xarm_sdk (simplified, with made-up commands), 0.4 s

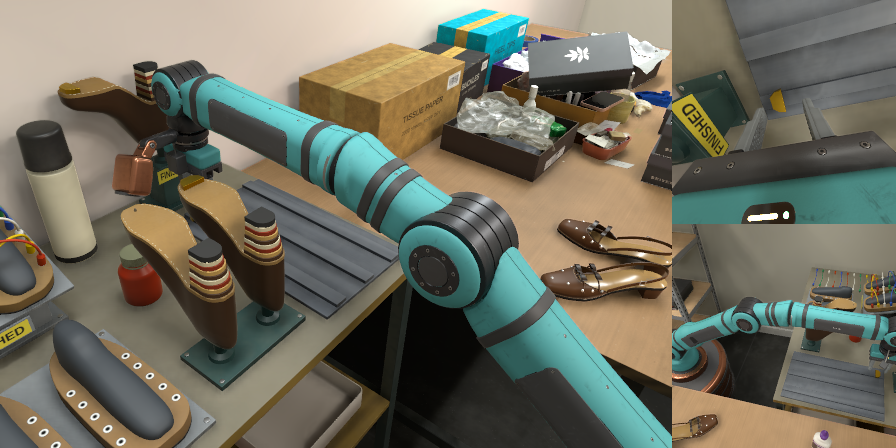R 1037 -344 60, 0 0 -100, -95 31 0, 51. Base. Camera 489 389 622, 27 -77 -57, -93 -35 3
arm.set_servo_cartesian([1036.6, -344.4, 59.6, 180.0, 0.0, -108.2])
arm.set_gripper_position(392)
base.move(0.0, 0.0, 0.0)

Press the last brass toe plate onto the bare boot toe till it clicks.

arm.set_servo_cartesian([1036.6, -344.1, 54.2, 180.0, 0.1, -108.2])
base.move(0.1, 0.0, 0.0)
